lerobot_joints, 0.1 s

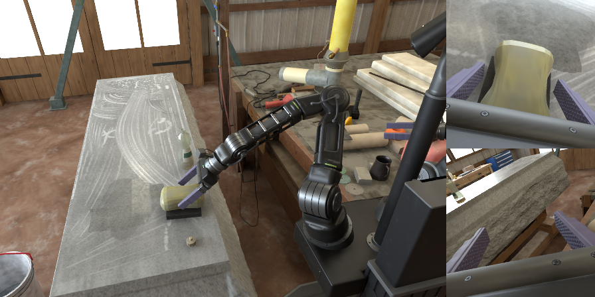R joints -7 -28 -55 139 44 64 61, 359 -261 362, 64 73 -24, 74 -67 -10, 103. L joints -50 59 -123 137 71 22 149, 261 600 294, 8 72 -69, 99 -11 -1, 110. Torso joints 533. Camera -607 652 1052, 81 -18 -56, -23 -97 -1
{"right_j1.pos": -6.7, "right_j2.pos": -28.5, "right_j3.pos": -54.6, "right_j4.pos": 139.1, "right_j5.pos": 43.9, "right_j6.pos": 64.3, "right_j7.pos": 60.7, "right_grip.pos": 94, "left_j1.pos": -49.9, "left_j2.pos": 58.8, "left_j3.pos": -123.0, "left_j4.pos": 137.3, "left_j5.pos": 71.4, "left_j6.pos": 22.3, "left_j7.pos": 149.2, "left_grip.pos": 100, "t1.pos": 533.1}

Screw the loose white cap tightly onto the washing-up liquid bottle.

{"right_j1.pos": -11.6, "right_j2.pos": -25.0, "right_j3.pos": -52.1, "right_j4.pos": 140.2, "right_j5.pos": 47.2, "right_j6.pos": 62.8, "right_j7.pos": 59.6, "right_grip.pos": 80, "left_j1.pos": -49.8, "left_j2.pos": 62.6, "left_j3.pos": -127.2, "left_j4.pos": 136.0, "left_j5.pos": 66.9, "left_j6.pos": 28.8, "left_j7.pos": 153.0, "left_grip.pos": 100, "t1.pos": 533.1}
